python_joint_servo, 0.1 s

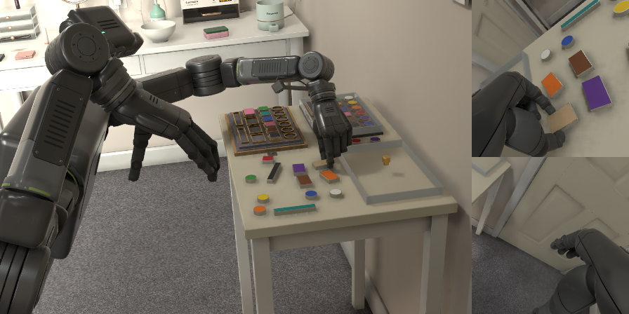R joints 164 75 -78 119 -72 112 -133, 368 -329 263, 0 0 -100, 100 0 0, 96, tips 15 -12 123, 21 106 124, 4 106 125, -13 107 122, -28 104 102. L joints 113 34 -83 64 118 -73 -52, 671 150 16, 0 -2 -100, -18 98 -2, 14, tips 15 -25 125, 15 -65 126, 6 -44 74, -10 -40 66, -21 -39 60. Torso joints 73. Base. Camera 478 -1168 684, -1 90 -44, 100 -2 -8
right.servo_j([2.866, 1.318, -1.363, 2.074, -1.261, 1.948, -2.316])
right.gripper.move(0.096)
right.move_thumb(0.015, -0.012, 0.123)
right.move_index(0.021, 0.106, 0.124)
right.move_middle(0.004, 0.106, 0.125)
right.move_ring(-0.013, 0.107, 0.122)
right.move_little(-0.028, 0.104, 0.102)
left.servo_j([1.969, 0.600, -1.452, 1.121, 2.051, -1.272, -0.915])
left.gripper.move(0.014)
left.move_thumb(0.015, -0.025, 0.125)
left.move_index(0.015, -0.065, 0.126)
left.move_middle(0.006, -0.044, 0.074)
left.move_ring(-0.010, -0.040, 0.066)
left.move_little(-0.021, -0.039, 0.060)
torso.move(0.073)
base.move(0.000, 0.000, 0.000)

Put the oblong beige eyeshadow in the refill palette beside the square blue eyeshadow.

right.servo_j([2.867, 1.317, -1.363, 2.073, -1.261, 1.949, -2.316])
left.servo_j([1.967, 0.601, -1.451, 1.122, 2.052, -1.269, -0.916])
left.gripper.move(0.000)
left.move_thumb(0.016, -0.033, 0.123)
left.move_index(0.016, -0.059, 0.124)
left.move_middle(0.006, -0.044, 0.071)
left.move_ring(-0.010, -0.040, 0.064)
left.move_little(-0.021, -0.039, 0.057)
